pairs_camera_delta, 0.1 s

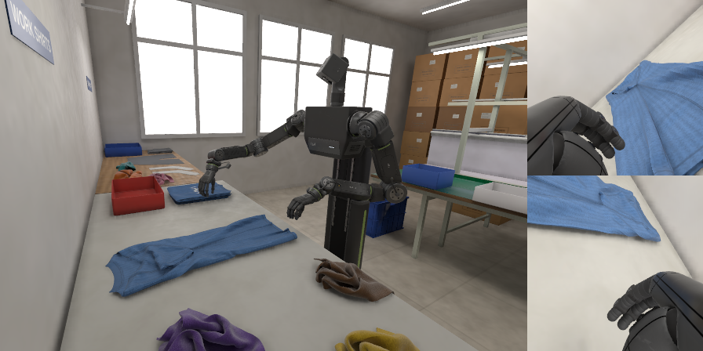R -277 91 1311, -1 96 29, -36 26 -89, 40, tips 12 13 105, 17 65 105, 3 66 106, -11 66 102, -23 67 92. L 128 175 1099, -39 92 1, 77 32 55, 29, tips 12 -18 105, 17 -60 106, 3 -61 105, -11 -61 102, -23 -63 92. Base. Camera 514, 3 -97 -24

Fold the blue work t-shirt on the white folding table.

R: position x=+34 y=+8 z=-13 rotation rx=-0.5 ry=+4.3 rz=+1.3 grip=+1 thumb thumb_x=+0 thumb_y=+0 thumb_z=+0 index index_x=+0 index_y=+0 index_z=+0 middle middle_x=+0 middle_y=-1 middle_z=+0 ring ring_x=+0 ring_y=+0 ring_z=+0 little little_x=+0 little_y=+0 little_z=+0 | L: position x=-2 y=+4 z=-6 rotation rx=+1.4 ry=+0.1 rz=-2.3 grip=+2 thumb thumb_x=+0 thumb_y=+0 thumb_z=+0 index index_x=+0 index_y=-1 index_z=+0 middle middle_x=+0 middle_y=-1 middle_z=+0 ring ring_x=+0 ring_y=-1 ring_z=+0 little little_x=+0 little_y=+0 little_z=+0 | base forward=+0 left=+0 turn_left=+0.0
